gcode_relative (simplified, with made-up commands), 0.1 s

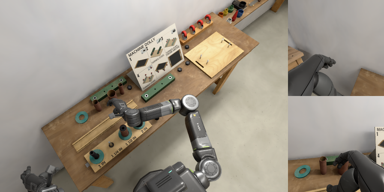R 590 -1 181, 33 48 -81, 91 -38 15, 52, tips 15 13 125, 24 80 126, 6 80 125, -10 40 66, -21 39 59. L 447 394 312, 54 -18 -82, -53 -83 -17, 96, tips 15 12 123, 21 -106 124, 4 -106 125, -13 -107 122, -28 -104 102. Base. Camera 99 62 1200, 40 -24 -89, -55 -83 -3

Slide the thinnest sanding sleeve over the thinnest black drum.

T1 G91 G1 X13.0 Y-19.4 Z-2.8 A0.0 B-0.3 C-2.0 S51.9
